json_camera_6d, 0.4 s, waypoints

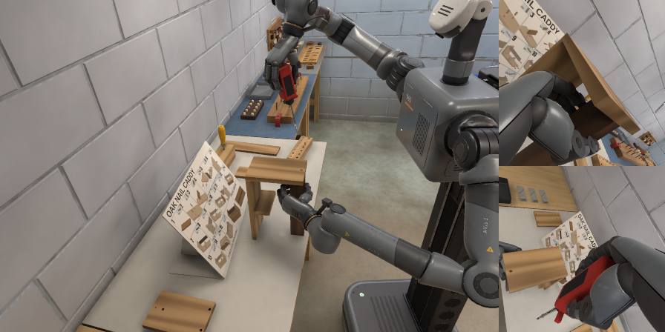R 113 -251 1006, 24 77 59, -87 44 -23, 35, tips 17 22 123, 26 74 124, 6 74 125, -15 70 121. L 154 63 1064, 25 -56 79, 97 7 -25, 41, tips 17 -19 123, 26 -76 125, 6 -77 124, -15 -77 121. Base. Camera 892, -8 -82 -57
{"right": {"position": [0.113, -0.251, 1.006], "rotation": [0.436, 0.457, -0.775, -0.867, 0.444, -0.226], "gripper": 0.035, "thumb": [0.017, 0.022, 0.123], "index": [0.026, 0.074, 0.124], "middle": [0.006, 0.074, 0.125], "ring": [-0.015, 0.070, 0.121]}, "left": {"position": [0.154, 0.063, 1.064], "rotation": [-0.085, -0.825, -0.559, 0.965, 0.071, -0.252], "gripper": 0.041, "thumb": [0.017, -0.019, 0.123], "index": [0.026, -0.076, 0.125], "middle": [0.006, -0.077, 0.124], "ring": [-0.015, -0.077, 0.121]}, "base": [0.000, 0.000, 0.000]}

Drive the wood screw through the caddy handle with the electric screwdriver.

{"right": {"position": [0.146, -0.181, 0.904], "rotation": [0.706, 0.338, -0.623, -0.707, 0.398, -0.585], "gripper": 0.020, "thumb": [0.024, 0.072, 0.098], "index": [0.026, 0.054, 0.119], "middle": [0.006, 0.049, 0.114], "ring": [-0.017, 0.065, 0.120]}, "left": {"position": [0.154, 0.063, 1.064], "rotation": [-0.088, -0.825, -0.558, 0.965, 0.069, -0.253], "gripper": 0.026, "thumb": [0.024, -0.070, 0.099], "index": [0.023, -0.043, 0.114], "middle": [0.006, -0.061, 0.120], "ring": [-0.015, -0.068, 0.119]}, "base": [0.000, 0.000, 0.000]}
